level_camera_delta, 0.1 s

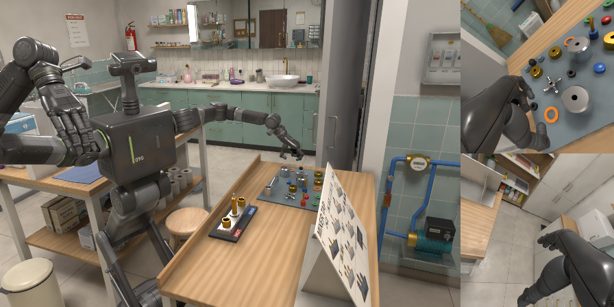R -367 237 701, 0 100 0, 72 0 -69, 96, tips 15 -12 123, 21 106 124, 4 106 125, -13 107 122, -28 104 102. L 285 640 1465, 0 100 0, -90 0 44, 30, tips 16 -16 107, 16 -78 107, 6 -44 75, -10 -40 66, -21 -39 60. Base. Camera 703, -1 37 93, 100 4 0

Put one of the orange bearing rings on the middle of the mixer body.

R500500500 L502540500500501500499t500500500i500501500m500500500r500500500l500500500 B500500500
